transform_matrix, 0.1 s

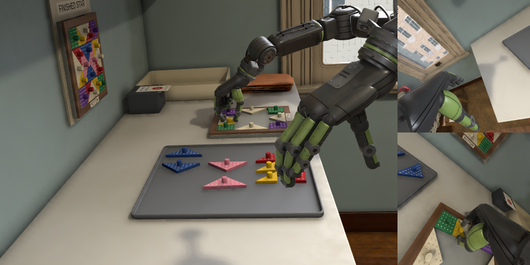R 499 -470 794, 0 1 -100, 95 -31 0, 13, tips 15 27 124, 15 65 125, 7 44 67, -10 41 60, -22 40 54. L 498 316 971, 0 0 -100, -100 0 0, 96, tips 15 12 123, 21 -106 124, 4 -106 125, -13 -107 122, -28 -104 102. Base. Camera 709 846 1223, -8 -94 -33, -99 11 -8
right matrix: 0.313 0.950 0.003 0.499 0.950 -0.313 0.007 -0.470 0.008 0.001 -1.000 0.794; gripper: 0.013; thumb: 0.015 0.027 0.124; index: 0.015 0.065 0.125; middle: 0.007 0.044 0.067; ring: -0.010 0.041 0.060; little: -0.022 0.040 0.054
left matrix: 0.000 -1.000 -0.002 0.498 -1.000 0.000 -0.001 0.316 0.001 0.002 -1.000 0.971; gripper: 0.096; thumb: 0.015 0.012 0.123; index: 0.021 -0.106 0.124; middle: 0.004 -0.106 0.125; ring: -0.013 -0.107 0.122; little: -0.028 -0.104 0.102
base: 0.000 0.000 0.000

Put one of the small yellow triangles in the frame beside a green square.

right matrix: 0.313 0.950 0.003 0.499 0.950 -0.313 0.007 -0.470 0.007 0.001 -1.000 0.794; gripper: 0.017; thumb: 0.015 0.026 0.125; index: 0.015 0.070 0.125; middle: 0.007 0.045 0.071; ring: -0.010 0.040 0.063; little: -0.022 0.040 0.056
left matrix: 0.000 -1.000 -0.001 0.498 -1.000 0.000 -0.001 0.316 0.001 0.001 -1.000 0.971
